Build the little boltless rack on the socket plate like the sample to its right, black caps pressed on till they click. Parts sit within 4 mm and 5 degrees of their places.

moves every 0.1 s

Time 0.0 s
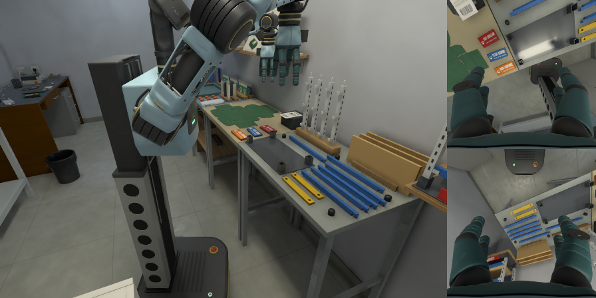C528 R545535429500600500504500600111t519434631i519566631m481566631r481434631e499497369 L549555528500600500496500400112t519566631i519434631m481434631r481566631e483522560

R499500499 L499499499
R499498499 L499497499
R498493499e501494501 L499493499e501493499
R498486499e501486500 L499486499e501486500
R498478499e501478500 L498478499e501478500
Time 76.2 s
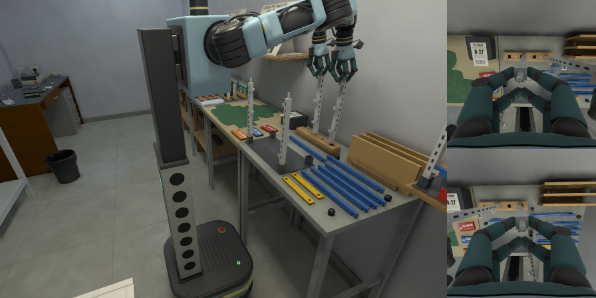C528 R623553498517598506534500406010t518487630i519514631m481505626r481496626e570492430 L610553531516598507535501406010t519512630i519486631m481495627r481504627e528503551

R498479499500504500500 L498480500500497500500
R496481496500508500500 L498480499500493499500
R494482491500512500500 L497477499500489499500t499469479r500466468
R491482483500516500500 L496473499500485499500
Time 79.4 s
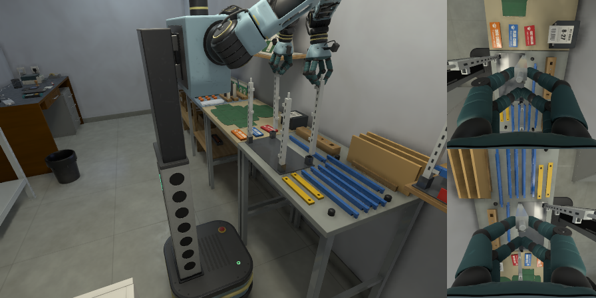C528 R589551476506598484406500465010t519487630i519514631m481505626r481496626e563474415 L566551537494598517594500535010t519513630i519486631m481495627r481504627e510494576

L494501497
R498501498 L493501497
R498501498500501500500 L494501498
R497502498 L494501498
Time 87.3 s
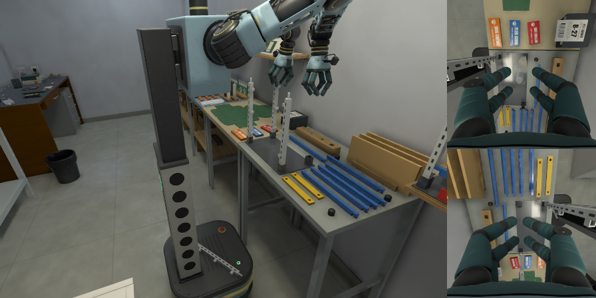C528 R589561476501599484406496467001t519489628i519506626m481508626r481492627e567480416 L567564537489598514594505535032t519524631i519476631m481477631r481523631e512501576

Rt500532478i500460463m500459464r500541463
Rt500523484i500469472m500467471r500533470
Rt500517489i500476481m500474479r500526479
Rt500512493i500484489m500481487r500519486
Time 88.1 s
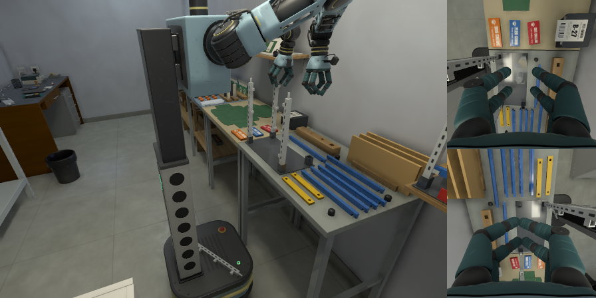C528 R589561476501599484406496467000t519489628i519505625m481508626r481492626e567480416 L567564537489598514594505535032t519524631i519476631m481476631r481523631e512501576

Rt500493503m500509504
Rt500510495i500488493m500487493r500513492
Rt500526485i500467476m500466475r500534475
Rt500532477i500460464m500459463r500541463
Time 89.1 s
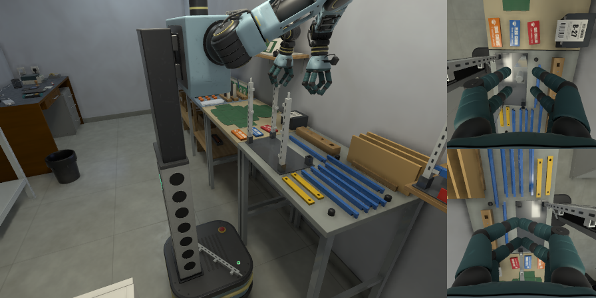C528 R589561476501599484406496467000t519490627i519503623m481506625r481494625e567480416 L567564537489598514594505535032t519524631i519476631m481476631r481523631e512501576

Rt500491504i500513506m500511505r500489505
Rt500493503m500509504r500491504
Rt500510495i500487493m500486492r500514492
Rt500526484i500466475m500465474r500535474
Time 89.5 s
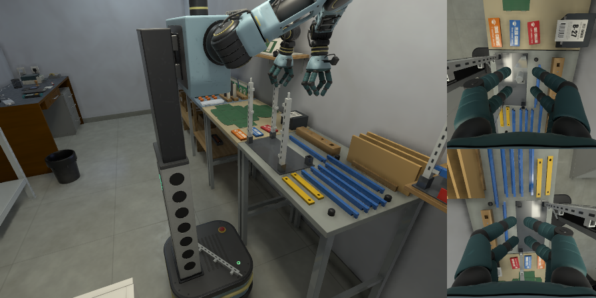C528 R589561476501599484406496467000t519489628i519506625m481507626r481493626e567480416 L567564537489598514594505535032t519524631i519476631m481476631r481523631e512501576

Rt500532478i500459464m500459463r500541463
Rt500522485i500471475m500469473r500531473
Rt500516491i500479484m500476482r500524482
Rt500510495i500487491m500483489r500517489
Rt500504498i500494497m500491495r500509495
Rt500499501i500503502m500499500r500501500
Rt500492504i500511505m500509504r500492504
Rt500491504i500513506m500511505r500490505
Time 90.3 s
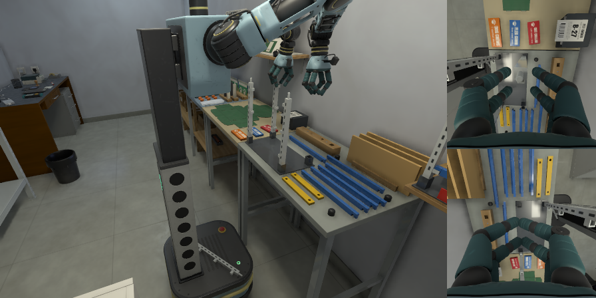C528 R589561476501599484406496467000t519489628i519504624m481507626r481493626e567480416 L567564537489598514594505535032t519524631i519476631m481476631r481523631e512501576

Rt500500501i500501501m500501500r500499500
Rt500518490i500477486m500477485r500523485
Rt500531479i500461467m500460466r500539466
Rt500527480i500465468m500465468r500535468
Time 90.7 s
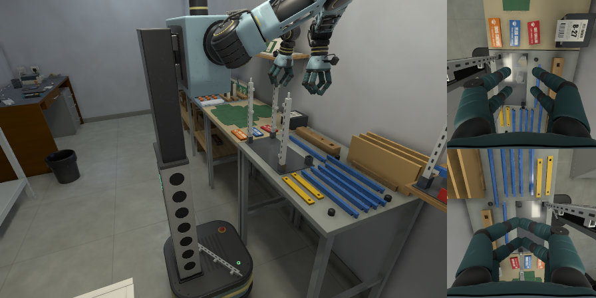C528 R589561476501599484406496467000t519492627i519502624m481505625r481495625e567480416 L567564537489598514594505535032t519524631i519476631m481476631r481523631e512501576

Rt500520487i500474479m500473478r500527478
Rt500514492i500482487m500480485r500520485
Rt500508496i500489494m500487492r500512492
Rt500502500i500497499m500495498r500504498
Rt500496502i500506503m500504502r500496502
Rt500492504i500513506m500511505r500489505
hold
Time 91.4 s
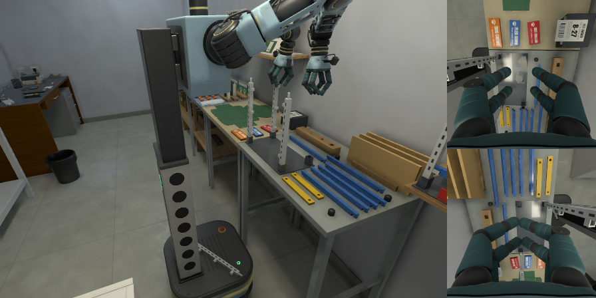C528 R589561476501599484406496467001t519488629i519506625m481509626r481491626e567480416 L567564537489598514594505535032t519524631i519476631m481476631r481523631e512501576

Rt500498502i500505503m500504503r500496503
Rt500516492i500479488m500479488r500522488
Rt500529482i500462471m500461471r500539471
Rt500530478i500461465m500460464r500540464
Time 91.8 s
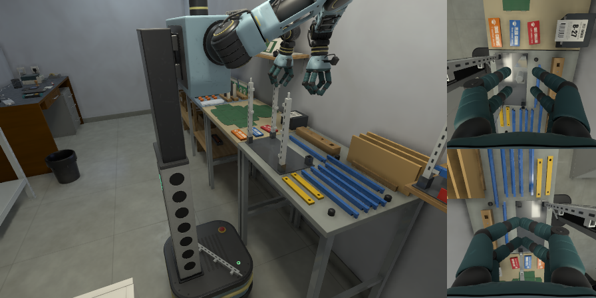C528 R589561476501599484406496467000t519493627i519502624m481505625r481495625e567480416 L567564537489598514594505535032t519524631i519476631m481476631r481523631e512501576

Rt500522484i500470474m500468473r500531473
Rt500517489i500477483m500475481r500525481
Rt500511494i500485490m500482488r500518488
Rt500505497i500493495m500490494r500510494
Rt500499500i500501500m500499499r500501499
Rt500493503i500510504m500508503r500492503
Rt500492503i500512505m500510504r500490504
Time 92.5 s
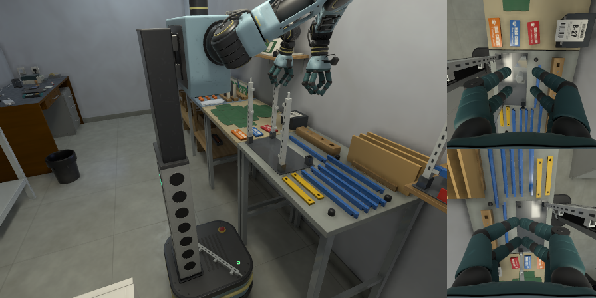C528 R589561476501599484406496467000t519490628i519504624m481507626r481493625e567480416 L567564537489598514594505535032t519524631i519476631m481476631r481523631e512501576

Rt500494503
Rt500511495i500487493m500486493r500514493
Rt500526485i500466476m500465475r500535475
Rt500531478i500459464m500459463r500541463
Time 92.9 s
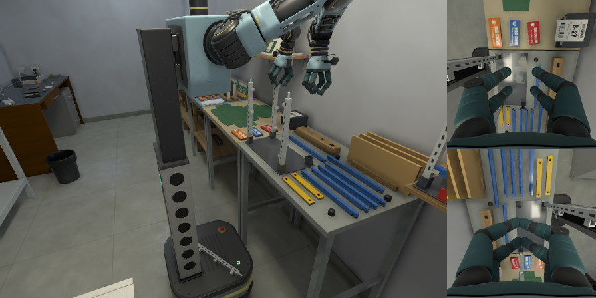C528 R589561476501599484406496467000t519493626i519502623m481505625r481495625e567480416 L567564537489598514594505535032t519524631i519476631m481476631r481523631e512501576

Rt500522485i500471475m500469473r500531473
Rt500516490i500478483m500475481r500524481
Rt500511494i500486490m500483488r500517488
Rt500505497i500494496m500490494r500509494
Rt500499501i500502501m500499500r500501500
Rt500493504i500511505m500508504r500492504
Rt500491504i500512506m500511505r500490505
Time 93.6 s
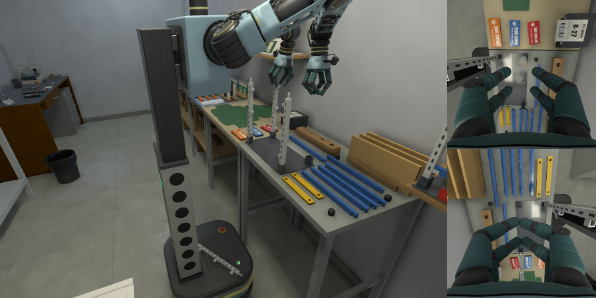C528 R589561476501599484406496467002t519488629i519506625m481508627r481491626e567480416 L567564537489598514594505535032t519524631i519476631m481476631r481523631e512501576

Rt500500501i500501501m500501500r500499500
Rt500518490i500477486m500477485r500523485
Rt500531479i500461467m500461466r500539466
Rt500526480i500466468m500465468r500535468
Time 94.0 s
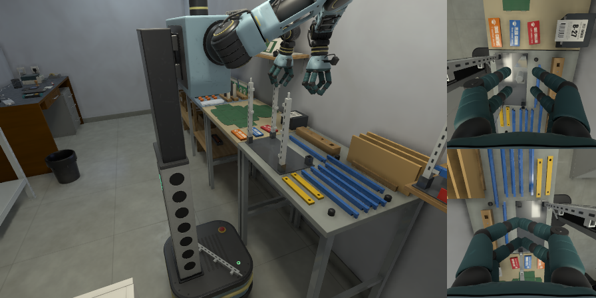C528 R589561476501599484406496467000t519493626i519501622m481505624r481495624e567480416 L567564537489598514594505535032t519524631i519476631m481476631r481523631e512501576

Rt500520486i500473477m500471476r500529476
Rt500515491i500481486m500478484r500522484
Rt500510495i500488492m500485490r500515490
Rt500504498i500496498m500493496r500507496
Rt500498501i500504502m500502501r500498501
Rt500491504i500513506m500510505r500489505
Rm500510505
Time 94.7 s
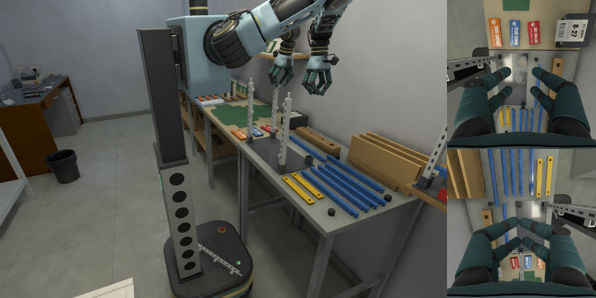C528 R589561476501599484406496467004t519487629i519507626m481510627r481490627e567480416 L567564537489598514594505535032t519524631i519476631m481476631r481523631e512501576

Rt500496502i500506504m500505503r500495503
Rt500515493i500481489m500480489r500521489
Rt500529482i500463471m500462470r500539471
Rt500531479i500461465m500460464r500540465
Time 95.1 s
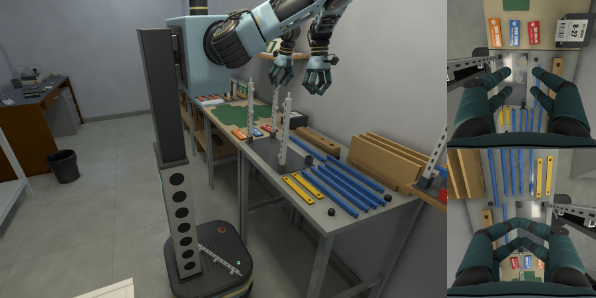C528 R589561476501599484406496467000t519493626i519501623m481505625r481495625e567480416 L567564537489598514594505535032t519524631i519476631m481476631r481523631e512501576

Rt500521486i500472477m500469475r500530475
Rt500516490i500480485m500476482r500524482
Rt500510495i500487492m500483489r500516489
Rt500504498i500495497m500491495r500508495
Rt500498501i500504502m500500501r500499500
Rt500492504i500512506m500510505r500490505
Ri500512505m500510504
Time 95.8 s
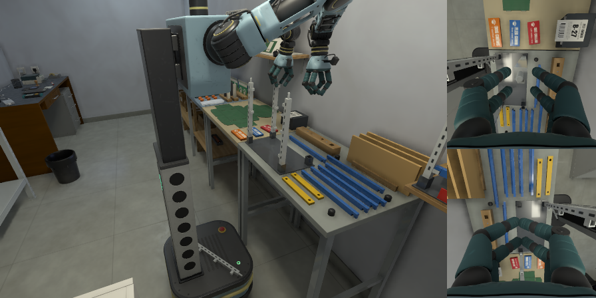C528 R589561476501599484406496467000t519489628i519505624m481507626r481492626e567480416 L567564537489598514594505535032t519524631i519476631m481476631r481523631e512501576

Rt500497502i500506504m500506502r500494503
Rt500515492i500481489m500481488r500520488
Rt500529482i500463472m500462471r500538470
Rt500530479i500461465m500460465r500540464
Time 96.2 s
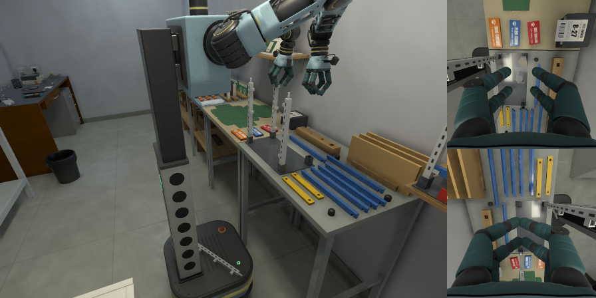C528 R589561476501599484406496467000t519493627i519502624m481505625r481495625e567480416 L567564537489598514594505535032t519524631i519476631m481476631r481523631e512501576

Rt500521486i500472476m500470475r500530475
Rt500515491i500479485m500477484r500523483
Rt500509495i500487491m500485490r500516490
Rt500503499i500495497m500493496r500507496
Rt500498502i500504502m500502501r500499501
Rt500492504i500512506m500511505r500489505
Ri500511505r500490504
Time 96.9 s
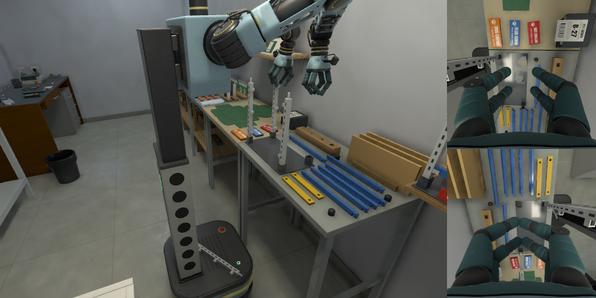C528 R589561476501599484406496467000t519489629i519505625m481508626r481492626e567480416 L567564537489598514594505535032t519524631i519476631m481476631r481523631e512501576

Rt500501499i500499500m500498499r500502499
Rt500519490i500475484m500474484r500526484
Rt500531479i500460466m500459465r500541465
Rt500526481i500466468m500465468r500535468
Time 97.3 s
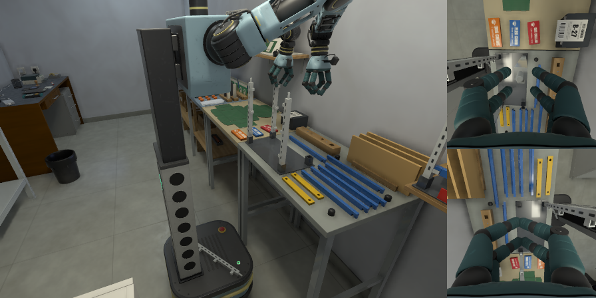C528 R589561476501599484406496467000t519493627i519502624m481505625r481495625e567480416 L567564537489598514594505535032t519524631i519476631m481476631r481523631e512501576

Rt500519487i500474478m500472477r500528477
Rt500514492i500482487m500479485r500521485
Rt500508496i500489493m500486491r500514491
Rt500502499i500497498m500495497r500505497
Rt500496502i500506503m500504502r500496502
Rt500491504i500513506m500511505r500489505
Rr500490504
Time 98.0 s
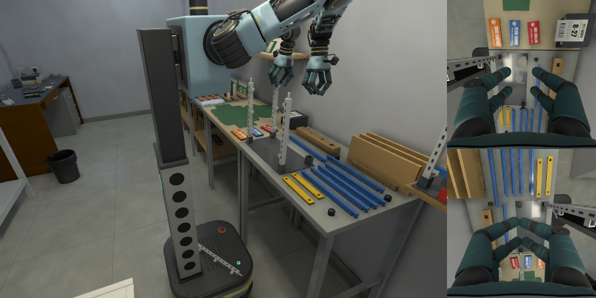C528 R589561476501599484406496467001t519488629i519506625m481509626r481491627e567480416 L567564537489598514594505535032t519524631i519476631m481476631r481523631e512501576

Rt500502499i500499499m500498499r500502499
Rt500520489i500474483m500473483r500527483
Rt500532479i500459465m500459465r500541465
Rt500526481m500465468r500535468
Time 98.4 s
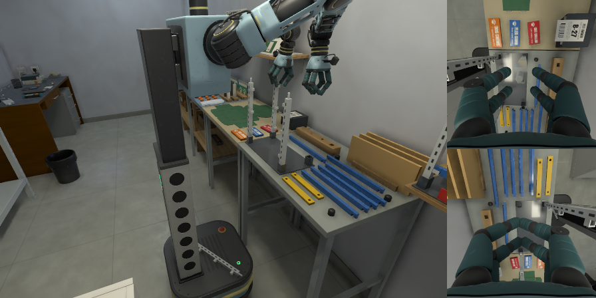C528 R589561476501599484406496467000t519493626i519502623m481505625r481495625e567480416 L567564537489598514594505535032t519524631i519476631m481476631r481523631e512501576

Rt500519487i500475479m500472477r500528477
Rt500514492i500482487m500479485r500521485
Rt500508496i500490494m500486492r500513492
Rt500502499i500498499m500495497r500505497
Rt500496502i500506503m500504502r500496502
Rt500491504i500513506m500511505r500489505
hold
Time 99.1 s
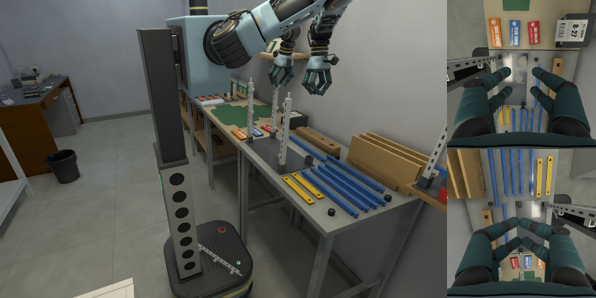C528 R589561476501599484406496467000t519489628i519504624m481507626r481493626e567480416 L567564537489598514594505535032t519524631i519476631m481476631r481523631e512501576

Rt500502500i500499500m500498499r500502499
Rt500520490i500474484m500474484r500527484
Rt500532479i500460466m500459465r500541465
Rt500526481i500465468m500465468r500535468
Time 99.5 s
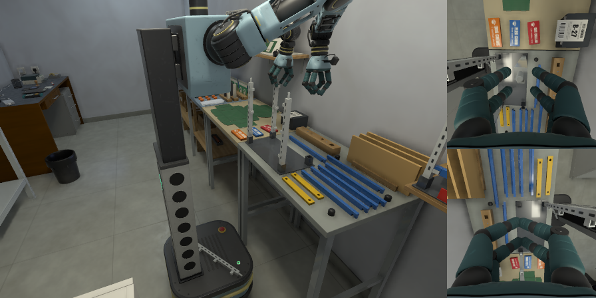C528 R589561476501599484406496467000t519493627i519502623m481505625r481495625e567480416 L567564537489598514594505535032t519524631i519476631m481476631r481523631e512501576

Rt500519487i500475479m500472477r500528477
Rt500514492i500482487m500479485r500521485
Rt500508495i500490493m500486491r500513491
Rt500502499i500498499m500495497r500505497
Rt500496502i500506503m500504502r500496502
Rt500491504i500513506m500511505r500490505
hold
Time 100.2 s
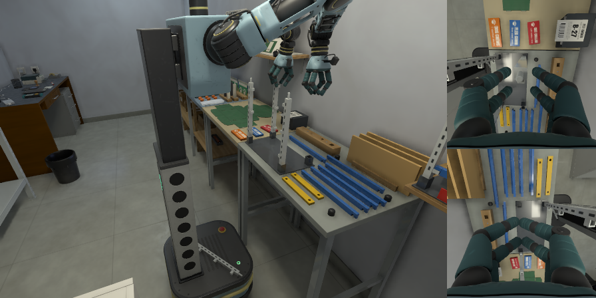C528 R589561476501599484406496467001t519488629i519506625m481509626r481492626e567480416 L567564537489598514594505535032t519524631i519476631m481476631r481523631e512501576

Rt500506498i500493497m500492496r500508496
Rt500523487i500470480m500469479r500531479
Rt500533477i500459463m500458462r500541462
Rt500523483i500469472m500467471r500532471
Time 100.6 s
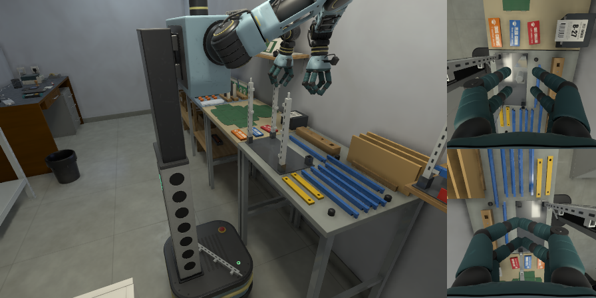C528 R589561476501599484406496467000t519493626i519501623m481505625r481495625e567480416 L567564537489598514594505535032t519524631i519476631m481476631r481523631e512501576

Rt500517489i500477482m500474480r500525480
Rt500512493i500485489m500481487r500518487
Rt500506497i500493495m500489493r500511493
Rt500500501i500501501m500497499r500502499
Rt500494503i500509504m500507503r500493503
Rt500491504i500513506m500511505r500489505
Rt500496502i500507503m500505502r500495502
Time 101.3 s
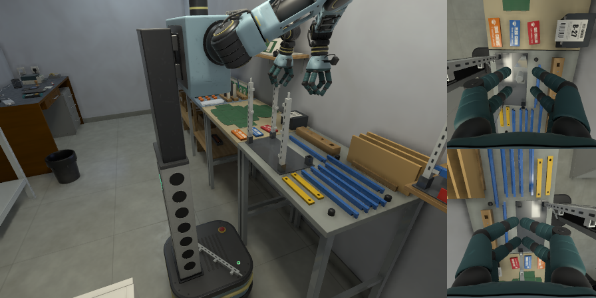C528 R589561476501599484406496467004t519487629i519508626m481510627r481490627e567480416 L567564537489598514594505535032t519524631i519476631m481476631r481523631e512501576

Rt500514493i500483490m500482489r500519489
Rt500529481i500464471m500463470r500538470
Rt500529479i500462467m500462466r500538466
Rt500520486i500473478m500471476r500529476
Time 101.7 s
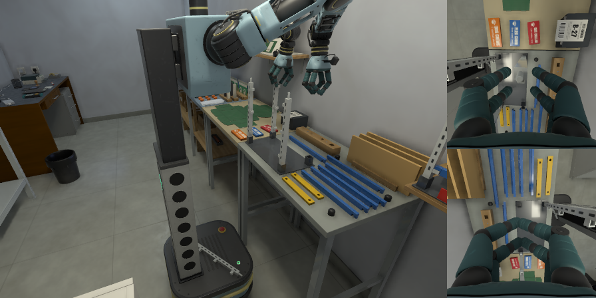C528 R589561476501599484406496467000t519493626i519501622m481505624r481495624e567480416 L567564537489598514594505535032t519524631i519476631m481476631r481523631e512501576

Rt500514491i500481486m500478484r500522483
Rt500509495i500489493m500485491r500515490
Rt500503499i500497499m500493497r500507497
Rt500498502i500505503m500501501r500499501
R499504496500500502500t500495502i500507503m500504501r500496501 L499494499
R499511489501500505500t500488503i500517505m500514504r500486504e507515490 L499486499
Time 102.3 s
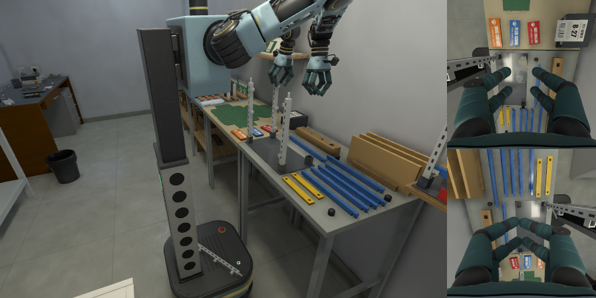C528 R589562475500599484406494467001t519488628i519506624m481508626r481492626e567480416 L567563537489598514594505535032t519524631i519476631m481476631r481523631e512501576

R498521476501499510500t500482503i500524506m500523505r500477505e510524479 L499473499
R496530462502499515500t500484503i500522505m500522505r500478505e511532468 L499462500
R492537450502499520500t500491502i500514504m500514503r500486503e509540458 L495456507500503497500
R488541442504499523500t500498500i500505501m500505501r500495501e504543452 L488456520500507494500
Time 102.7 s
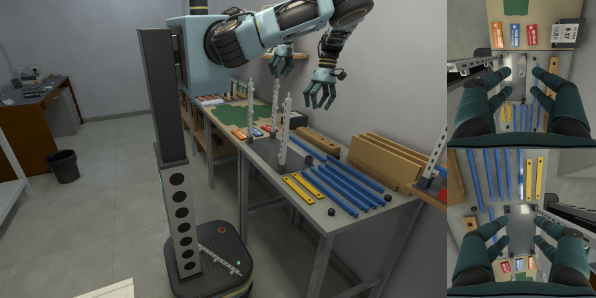C528 R588572463482597486409478466040t519471632i519528630m481529631r481471631e570489406 L567551538492599514594503533032t519524631i519476631m481476631r481523631e511496576

R481543439505499525500i500501501m500500501r500501500e498547448 L480461534500511490500
R474544440507500525500t500502499i500499500m500498500e492546449 L474466544500513488500
R467544443510501525500e487543452 L472469550500514486500
R460545448513502524500t500501500i500499500m500498500r500502500 L471471552500515486500
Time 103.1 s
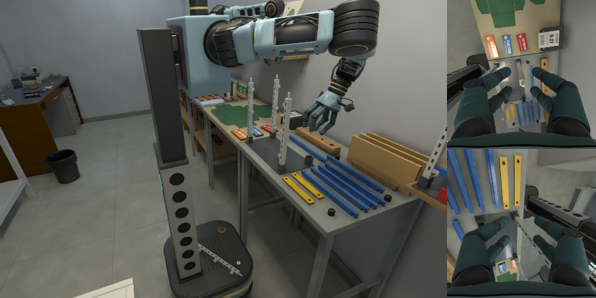C528 R579587443455589495418456462038t519473631i519528631m481528631r481472631e568504389 L559540553508599514598489519032t519524631i519476631m481476631r481523631e495493587

R452544456517502523500t500501500i500499500m500498500 L472472551500515486500
R445543466521503522500i500498500e474537461 L473474548501515487500
R438541477524504520500t500501500r500501500e473532465 L477478541501512489500
R434540487525506516500m500499500r500501500 L482482532501510491500
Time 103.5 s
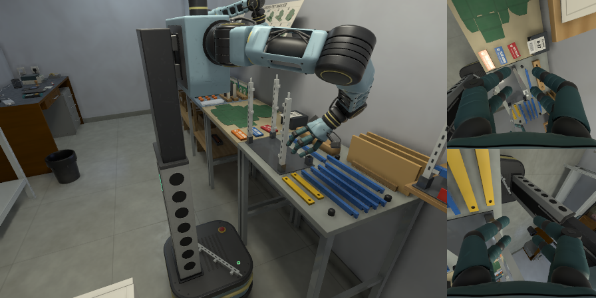C528 R562600434436575514428447454036t519474631i519526631m481527631r481473631e559516375 L552532566524596512597476504032t519524631i519476631m481476631r481523631e473497595

R432539496524508512500 L488488521
R432539503522510508500t500501500m500499500r500501500 L494494511500503497500
R434539512519515505500m500499500r500501500
R438538523515522504500
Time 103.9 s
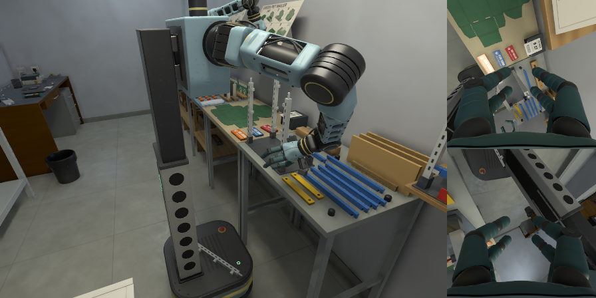C528 R537615436431559543428453449034t519475631i519526631m481526631r481474631e552524368 L550529572529595510596471499032t519524631i519476631m481476631r481523631e467500595

R447536530508528505500
R458534535501533506500
R468533534494536507500
R475533532490537509500
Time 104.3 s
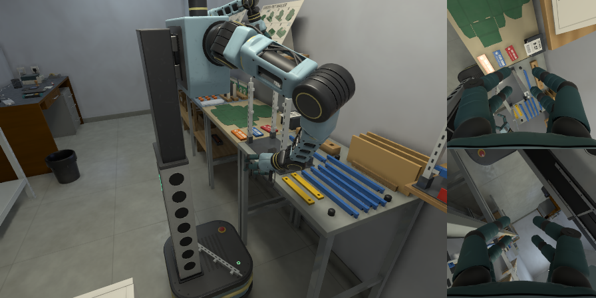C528 R524626447448554566418448477034t519475631i519526631m481525631r481475631e549532368 L550529572529595510596471499032t519524631i519476631m481476631r481523631e467500595

R479533527487536510500
R481533524485535511500
R480532520483533513500
R479531517482533515500
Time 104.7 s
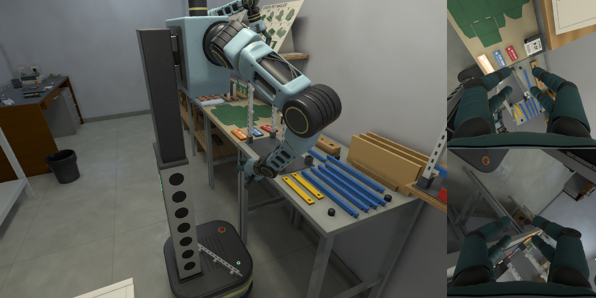C528 R518637455468560573425436519034t519475631i519526631m481525631r481475631e545542369 L550529572529595510596471499032t519524631i519476631m481476631r481523631e467500595

R478529514482532516500
R477527510481531516500
R475525507481530516500
R474524504480530516500
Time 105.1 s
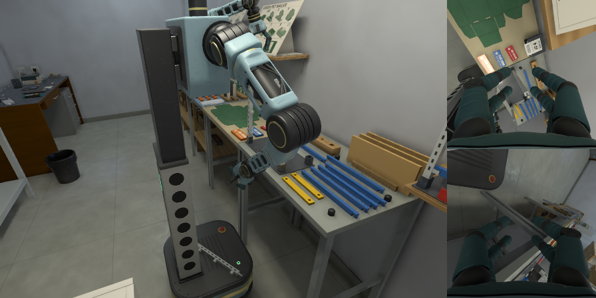C528 R511647459481570568451433556034t519475631i519526631m481525631r481475631e536552370 L550529572529595510596471499032t519524631i519476631m481476631r481523631e467500596

R473523500480530516500
R472522496479529516500e459520500
R472521492478529514500e458517501
R473520488477529512500
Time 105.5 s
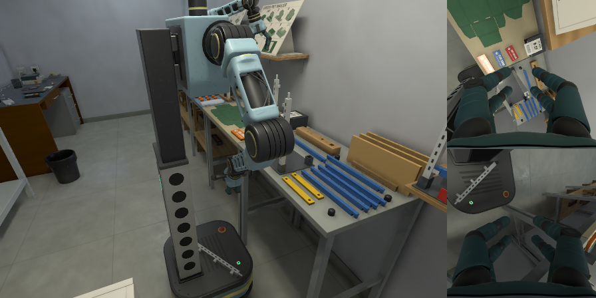C528 R502655457488583555487444582034t519475631i519526631m481525631r481475631e523559370 L550529572529595510596471499032t519524631i519476631m481476631r481523631e467500596

R475519483476529510500
R479517477475529507500
R494515475475529503500
R514513476476530499500
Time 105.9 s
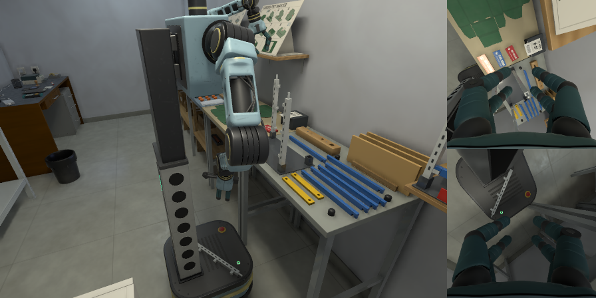C528 R497661449496595532520469593034t519475631i519526631m481525631r481475631e511563371 L550529572529595510596471499032t519524631i519476631m481476631r481523631e467500596

R531510476477530495500 L499499499
R540507474477529493500
R536503472479526493500
R528501472481522494500
